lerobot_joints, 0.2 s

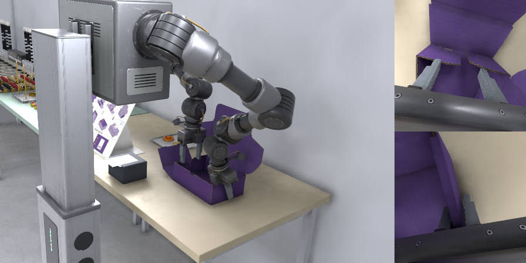R joints 59 22 -116 99 -50 -54 -17, 420 -168 23, 36 -4 -93, -8 -100 2, 15. L joints 72 6 -113 89 -65 -17 80, 425 59 86, -1 0 -100, 100 -4 -1, 69. Torso joints 917. Base. Camera -568 -1089 716, 63 71 -32, 76 -65 6
{"right_j1.pos": 59.4, "right_j2.pos": 22.2, "right_j3.pos": -115.9, "right_j4.pos": 98.9, "right_j5.pos": -49.6, "right_j6.pos": -53.9, "right_j7.pos": -17.1, "right_grip.pos": 13, "left_j1.pos": 71.6, "left_j2.pos": 5.6, "left_j3.pos": -113.0, "left_j4.pos": 88.6, "left_j5.pos": -64.9, "left_j6.pos": -17.3, "left_j7.pos": 80.3, "left_grip.pos": 63, "t1.pos": 917.2, "forward.pos": 0.0, "left.pos": 0.0, "turn_left.pos": 0.0}

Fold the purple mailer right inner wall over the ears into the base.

{"right_j1.pos": 56.8, "right_j2.pos": 20.5, "right_j3.pos": -117.2, "right_j4.pos": 96.0, "right_j5.pos": -47.7, "right_j6.pos": -59.4, "right_j7.pos": -17.6, "right_grip.pos": 13, "left_j1.pos": 71.4, "left_j2.pos": 5.6, "left_j3.pos": -113.2, "left_j4.pos": 88.3, "left_j5.pos": -64.5, "left_j6.pos": -17.7, "left_j7.pos": 79.9, "left_grip.pos": 63, "t1.pos": 915.3, "forward.pos": 0.2, "left.pos": 0.0, "turn_left.pos": 0.0}
